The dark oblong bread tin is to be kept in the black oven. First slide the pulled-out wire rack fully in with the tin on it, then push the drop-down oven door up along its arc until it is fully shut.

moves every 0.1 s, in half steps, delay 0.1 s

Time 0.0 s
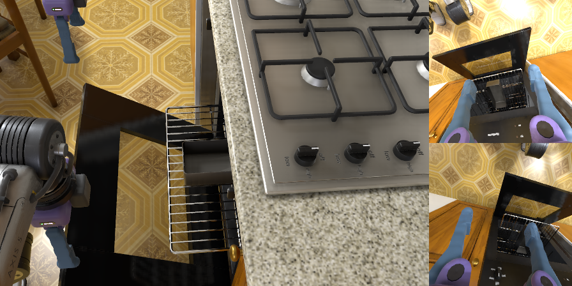C555 R454652313500600500490500600100e445606234 L435649414500600500490500600100e361584442

hold
R500506500 L500506500
R500520500e500520500 L500520500e500518500
R500536500e500536500 L500536500e500536500
R500544500e500544500 L500544500e500544500
R500540500e500540500 L500540500e500542500
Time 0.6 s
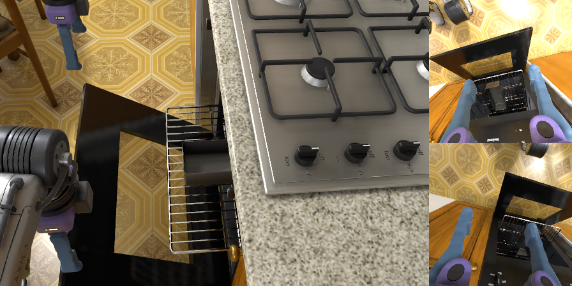C555 R454658313500600500490500600100e445611234 L435654414500600500490500600100e361588442

R500530500e500534500 L500532500e498538499
R500516500 L500516500
hold
R500498500 L500498500
hold
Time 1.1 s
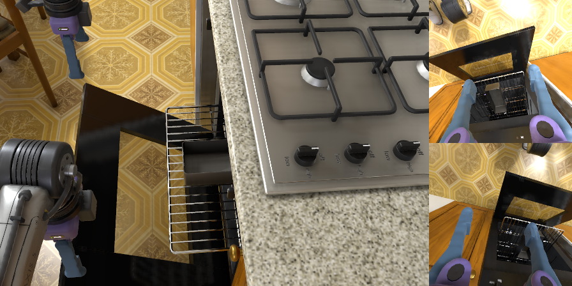C555 R454663313500600500490500600100e445617234 L435660414500600500490500600100e361595442

hold
L497510525502500487491
L494522548503500475476
L496534556501500471500
L498540556503500472500
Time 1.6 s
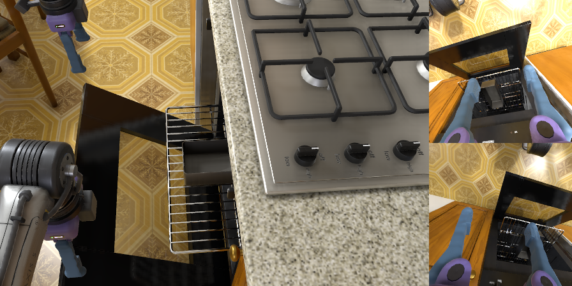C555 R454663313500600500490500600100e445618234 L435663421512599501490500600077e354604446

L505554551503500472482e456684505
L515578543503500472500e466662485
L524594528505498476479e471614479
L538594499505500479500
L546592472504500481480
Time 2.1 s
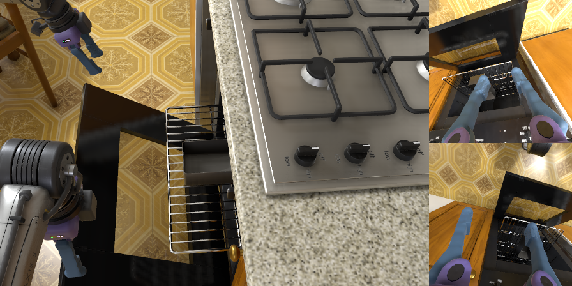C555 R454663313500600500490500600100e445617234 L439682431536593503490501600041e342645446

L548586456503500485500e526524495
L548582446502500491481e540560482
L550576440
L549574434498500499490
L547574433499500502500
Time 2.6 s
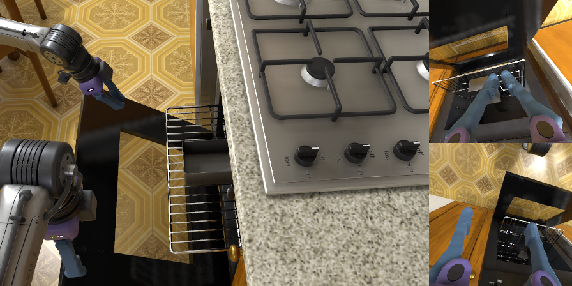C555 R454663313500600500490500600100e445617234 L453707416544590504491500600000e353664439

L545574432499500504500
L547572430500500507500
L545570432500500510500
L544572433501500513500
L542572439499500512500
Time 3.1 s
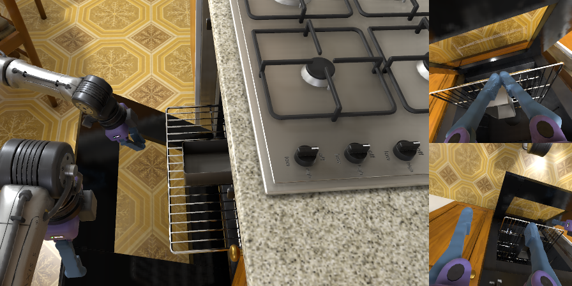C555 R454663313500600500490500600100e445617234 L466727397536593504491500600000e371681423

L540566450498500509500
L536558465498500506500
L534548481
L528534493500500500500
L514514498
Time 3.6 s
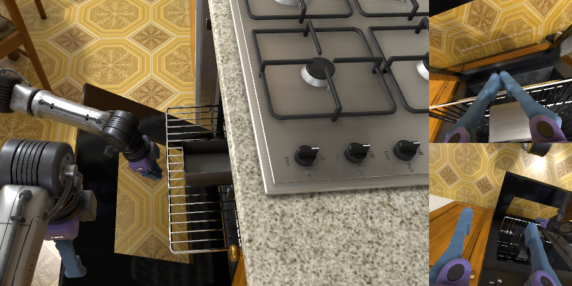C555 R454663313500600500490500600100e445617234 L475741388530595502491500600000e381686412

hold
hold
hold
L515500503
L529500504
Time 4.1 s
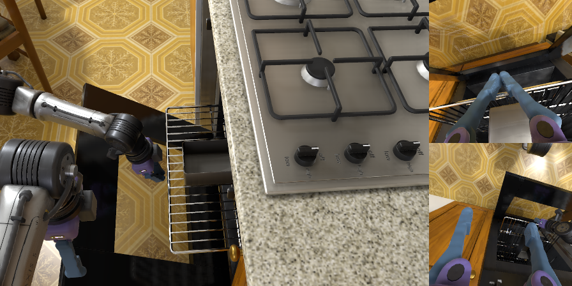C555 R454663313500600500490500600100e445617234 L476742388531595503491500600000e383687411

L540500502500500497500
L548500503502500491500
L565500506503500482500
L574502507503500472500
L574500507502500467500
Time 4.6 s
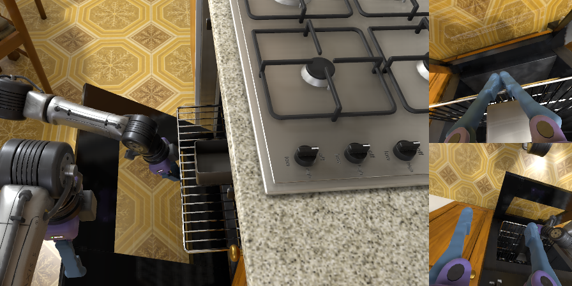C555 R454663313500600500490500600100e445617234 L490743390539592504491500600000e390686406

L570500507503500465500
L567500507505500466500
L565500506505500466500
L570500507503500465500
L572498506502500467500
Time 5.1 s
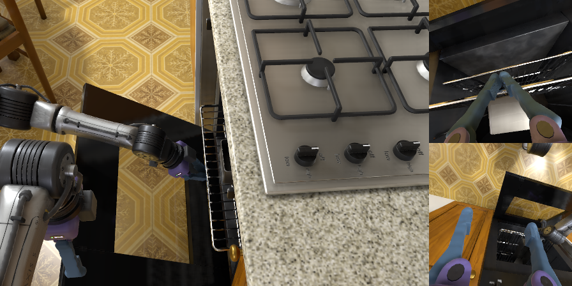C555 R454663313500600500490500600100e445617234 L509743391566575506491500600000e394687400

L570498507502500474500
L565498506503500482500
L551496505502500491500
L538496503
L526496502
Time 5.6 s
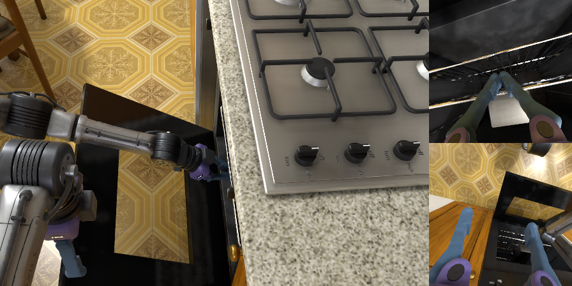C555 R454663313500600500490500600100e445617234 L525743393578562507491500600000e406681389

L519496501
L512496501
L507494500501500498500
hold
hold
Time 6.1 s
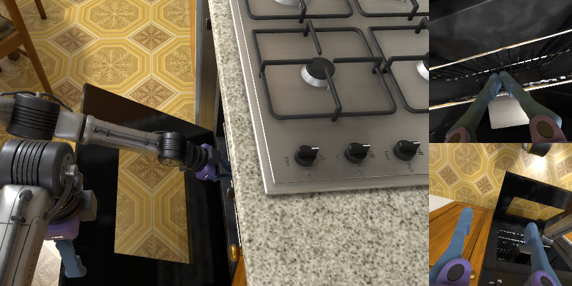C555 R454663313500600500490500600100e445617234 L528744393578562507491500600000e412676385

L477502498
L448508494
L424502499
L420484501
L418468504e406534563
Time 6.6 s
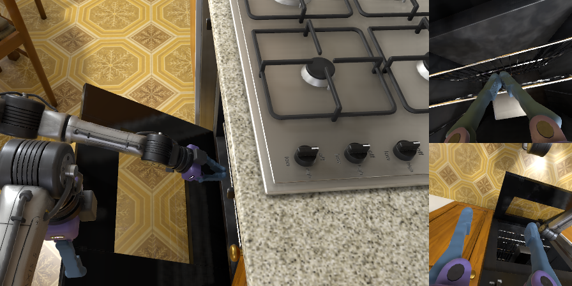C555 R454663313500600500490500600100e445617234 L517743393579561507491500600000e400686393

L412454505e407520566
L408444504
L406440506
L405440507
L404442509
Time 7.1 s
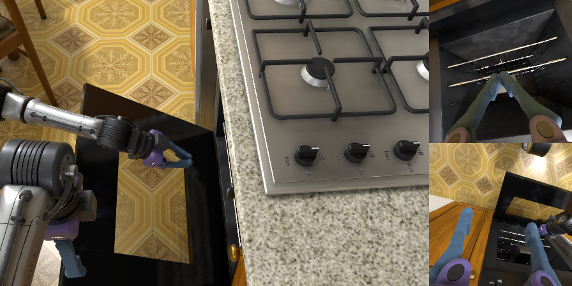C555 R454663313500600500490500600100e445618234 L493728394579561507491500600000e375691409

L402446508
L401452506
L398456507e418464551
L395462507e416454550
L394470506
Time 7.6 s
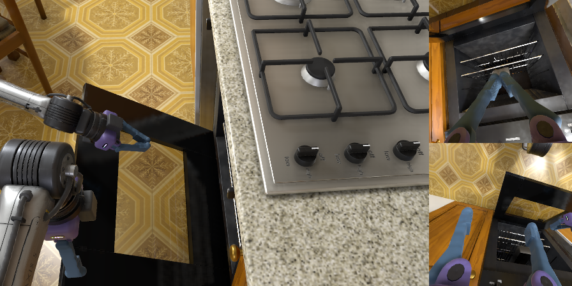C555 R454663313500600500490500600100e445618234 L467713396579561507491500600000e352685423

L389480505500498503500
L387490501499498504500
L388502500499500504500
L390514498
L392528498500500503500
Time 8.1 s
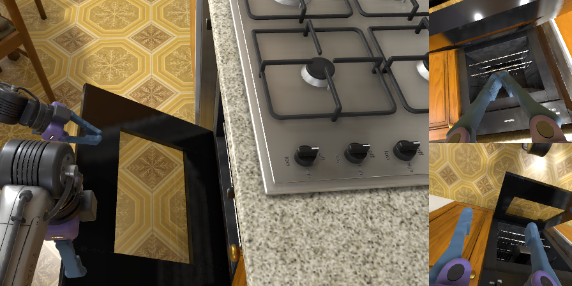C555 R454663313500600500490500600100e445618234 L437710396578563507491500600000e327670432

L399542495
L415556494500498503500
L434568496e435500450
L457578498
L483578500
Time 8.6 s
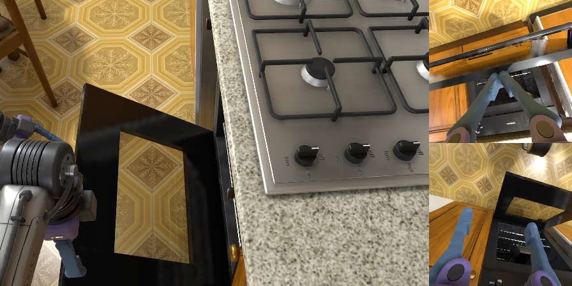C555 R454663313500600500490500600100e445617234 L414726395577564507491500600000e301666419

L510568500
L529552501
L539530504
L536512505
L520502503
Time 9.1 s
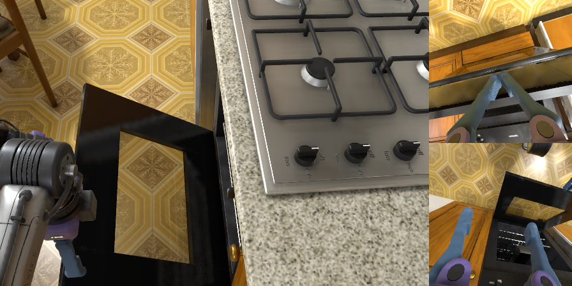C555 R454663313500600500490500600100e445617234 L420738396577564507490500600000e305675415

hold
hold
hold
L507490500
L516478502
L519472501
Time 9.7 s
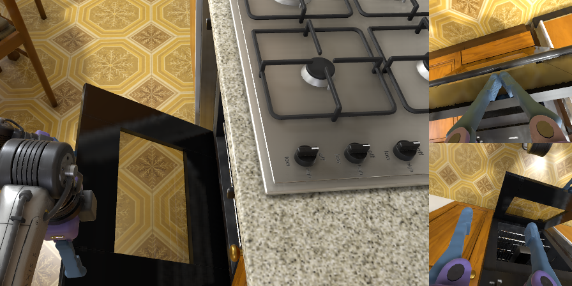C555 R454663313500600500490500600100e445617234 L422737396576564507490500600000e308676417

L522468504
L536448505
L554426508e545488540
L576402509503502490500e562486548
L589392511
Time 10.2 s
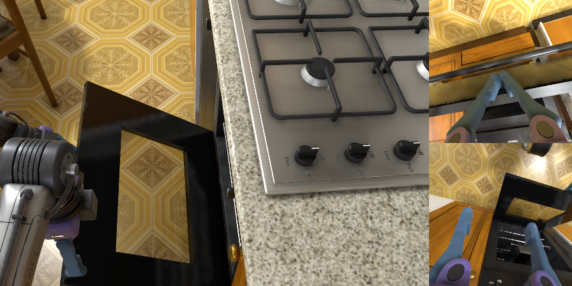C555 R454663313500600500490500600100e445618234 L427731396573568507490500599000e317673426

L599390511
L603394512
L608398512
L610404512
L613412512
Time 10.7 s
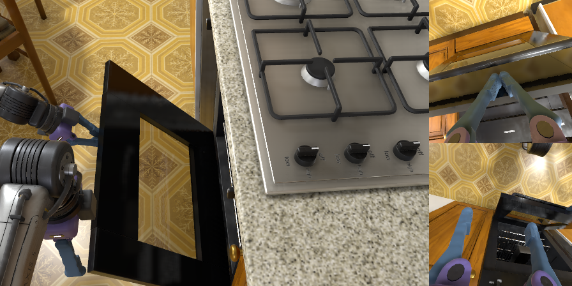C555 R454663313500600500490500600100e445617234 L444712398573568507490500600000e334672433

L613418512
L615424513
L616430511
L618436512
L619442513
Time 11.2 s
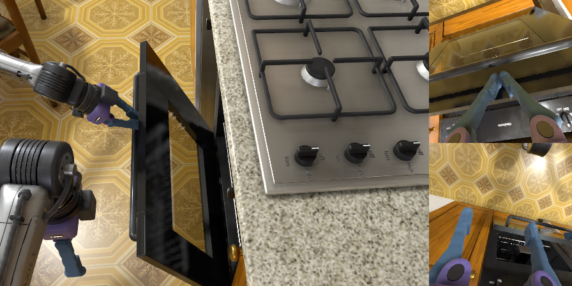C555 R454663313500600500490500600100e445617234 L469696400574567507490500600000e359675431

L619448513
L618452512
L613460512
L606464511
L586470509
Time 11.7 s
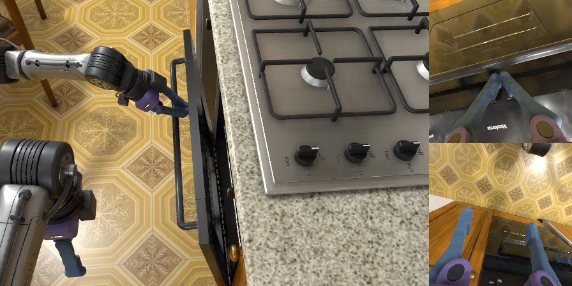C555 R454663313500600500490500600100e445618234 L499687403574567507491500600000e388675421

L567474507
L551478505
L542480504
L535484503
L530484503
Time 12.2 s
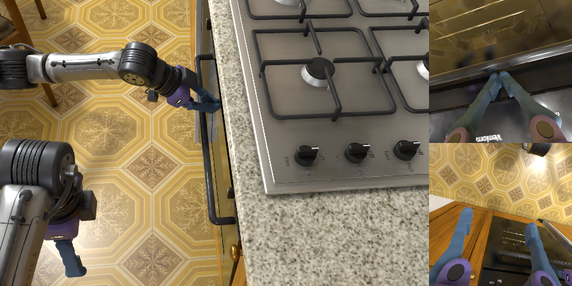C555 R454663313500600500490500600100e445618234 L512685404575566507491500600000e396673416

L523484502
hold
hold
L491474498
L458462496500500493539
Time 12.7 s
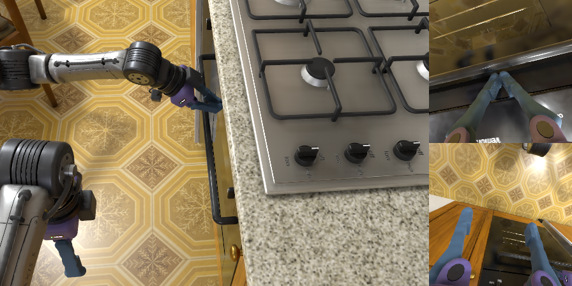C555 R454663313500600500490500600100e445618234 L513685404575566507491500600000e397672416

L422466492e444502543
L404466492500500500540
L398464490500500500540
L398464490500500500540
L413470490499500502540
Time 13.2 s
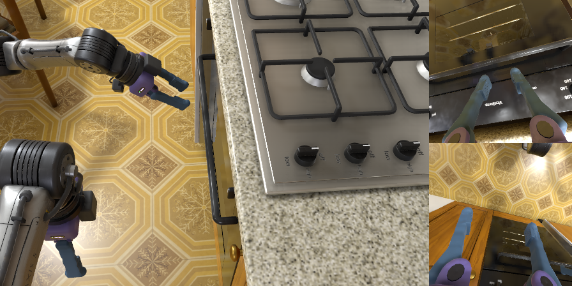C555 R454663313500600500490500600100e445618234 L490674402577564507490500600046e383672426

L433478493500500503540
L464488495500500503523
hold
hold
hold
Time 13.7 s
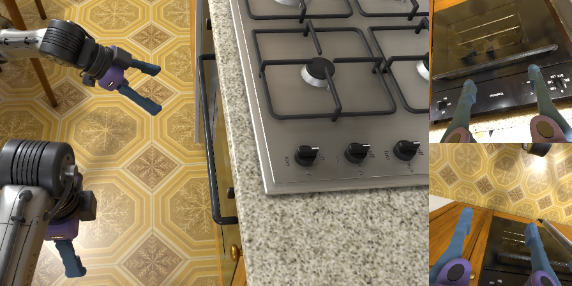C555 R454663313500600500490500600100e445618234 L479669401576564508490500600100e374670432

hold
hold
L500500500
hold
hold
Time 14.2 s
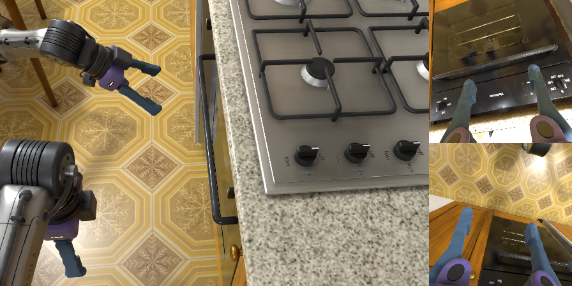C555 R454663313500600500490500600100e445618234 L479670401576565507490500600100e374670432

hold
hold
hold
hold
hold
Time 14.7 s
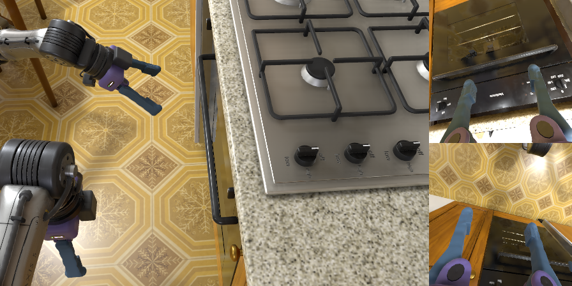C555 R454663313500600500490500600100e445618234 L479670401576565507490500600100e374670432

done
